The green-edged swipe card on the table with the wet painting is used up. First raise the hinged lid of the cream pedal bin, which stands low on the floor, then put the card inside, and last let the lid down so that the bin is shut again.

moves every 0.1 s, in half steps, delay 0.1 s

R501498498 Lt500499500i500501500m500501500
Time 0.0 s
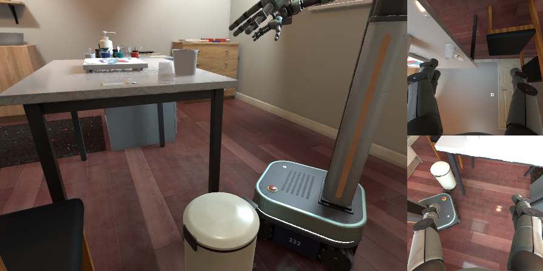C523 R588492595442567454436497577126t500425646i512574647m488574647e683427579 L528488426425566492513503401126t500575645i512426647m488426647e628419383

L504508497504496502500t500491500i500509500m500509500
L508518493510490503500t500488500i500512500m500512500
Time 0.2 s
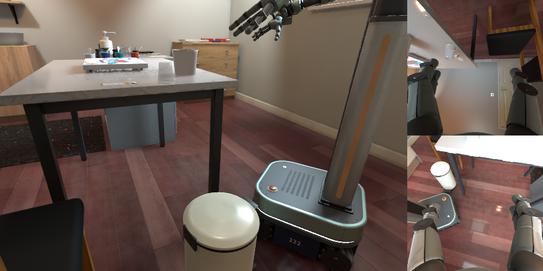C523 R588492595442567454436497577126t500425646i512574647m488574647e684426579 L528488426425566492514504401126t500572646i512429647m488429647e629419384

L514532487515482506500t500489500i500511500m500511500
L519544485521476506500t500492500i500511500m500511500
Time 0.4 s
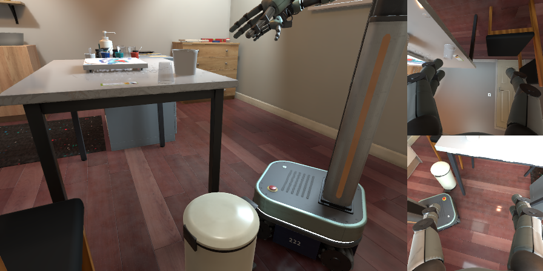C523 R588492595442567454436497577126t500425646i512574647m488574647e684426579 L530491424424565491520509402109t500564646i512438647m488438647e630419386

L523554482525472508500t500494500i500511500m500511500
L524554483527472509500t500494500i500511500m500511500
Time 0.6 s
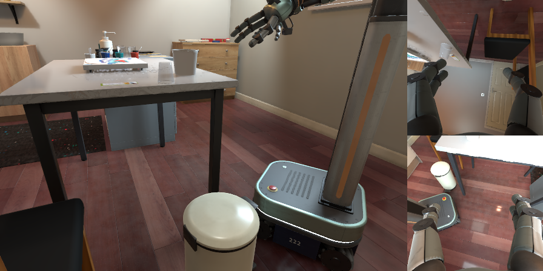C523 R588492595442567454436497577126t500425646i512574647m488574647e684426579 L532497423424563489529518406098t500559646i512444647m488444647e632420389

L524554483527472509500t500494500i500511500m500511500
L524556483527472509500t500493500i500511500m500511500
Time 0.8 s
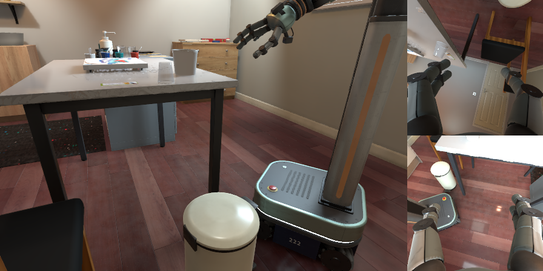C523 R588492595442567454436497577126t500425646i512574647m488574647e684426579 L534502421423562487537528411088t500556646i512451647m488451647e634421392

L524556483527470509500t500492500i500511500m500511500
L525554486526470507500t500492500i500511500m500511500
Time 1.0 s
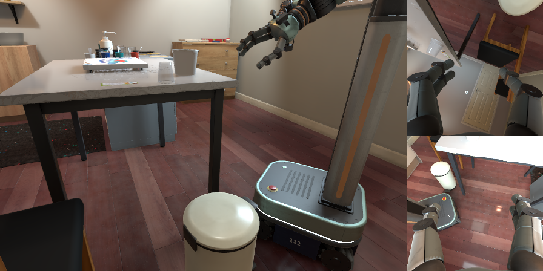C523 R588492595442567454436497577126t500425646i512574647m488574647e684426579 L537508420422560485544537418077t500551646i512458647m488458647e635423395

L525556486528470507500t500491500i500505500m500505500
L525556486527472509500t500491500i500505500m500505500
